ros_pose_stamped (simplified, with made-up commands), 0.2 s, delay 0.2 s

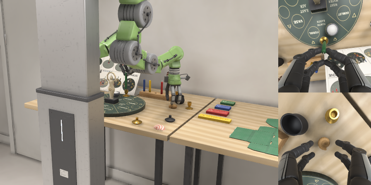R 475 -213 47, 0 0 -100, -73 -68 0, 58, tips 18 -37 146, 18 37 146, -18 36 146, -18 -36 146. L 502 96 157, 0 0 -100, 18 98 0, 6, tips 18 9 146, 18 -14 146, -18 -5 145, -18 5 145. Base. Camera -1116 -900 563, 84 48 -27, 50 -87 1
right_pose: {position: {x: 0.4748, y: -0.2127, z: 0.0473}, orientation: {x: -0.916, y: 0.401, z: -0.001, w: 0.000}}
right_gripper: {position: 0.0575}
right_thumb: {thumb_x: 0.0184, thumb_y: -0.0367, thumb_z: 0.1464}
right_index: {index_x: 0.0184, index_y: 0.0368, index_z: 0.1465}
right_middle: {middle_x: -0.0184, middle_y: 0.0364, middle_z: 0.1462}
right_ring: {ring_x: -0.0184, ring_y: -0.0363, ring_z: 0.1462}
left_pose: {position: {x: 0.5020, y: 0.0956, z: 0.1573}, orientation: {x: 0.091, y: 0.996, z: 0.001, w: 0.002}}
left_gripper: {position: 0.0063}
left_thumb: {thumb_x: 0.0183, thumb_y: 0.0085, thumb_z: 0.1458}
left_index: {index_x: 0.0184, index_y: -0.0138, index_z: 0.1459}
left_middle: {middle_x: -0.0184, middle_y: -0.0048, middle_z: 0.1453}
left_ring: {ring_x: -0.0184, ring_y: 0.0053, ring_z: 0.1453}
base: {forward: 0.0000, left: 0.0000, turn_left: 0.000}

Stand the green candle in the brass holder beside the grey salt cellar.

right_gripper: {position: 0.0580}
right_thumb: {thumb_x: 0.0184, thumb_y: -0.0377, thumb_z: 0.1463}
right_index: {index_x: 0.0184, index_y: 0.0363, index_z: 0.1462}
right_middle: {middle_x: -0.0184, middle_y: 0.0358, middle_z: 0.1462}
right_ring: {ring_x: -0.0184, ring_y: -0.0358, ring_z: 0.1462}
left_pose: {position: {x: 0.5031, y: 0.0931, z: 0.1568}, orientation: {x: 0.090, y: 0.996, z: 0.001, w: 0.002}}
left_gripper: {position: 0.0000}
left_thumb: {thumb_x: 0.0183, thumb_y: -0.0085, thumb_z: 0.1371}
left_index: {index_x: 0.0184, index_y: 0.0120, index_z: 0.1334}
left_middle: {middle_x: -0.0184, middle_y: 0.0177, middle_z: 0.1318}
left_ring: {ring_x: -0.0184, ring_y: -0.0174, ring_z: 0.1318}
